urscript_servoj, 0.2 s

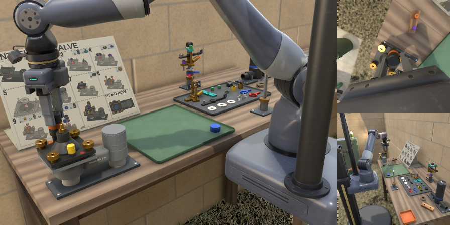R joints -58 52 45 0 84 13, 375 511 162, 0 -1 -100, 71 -70 1, 37. Torso joints 502. Base. Camera -346 723 443, 74 -56 -37, -62 -79 -4
servoj([-1.0192, 0.9077, 0.7767, -0.0055, 1.4594, 0.2241])
rq_move(170)
set_torso([0.502])
set_base([0.000, 0.000, 0.0000])

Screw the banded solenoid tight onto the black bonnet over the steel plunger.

servoj([-1.0182, 0.9028, 0.7828, -0.0034, 1.4522, 0.2238])
rq_move(202)
set_base([0.000, 0.000, -0.0001])
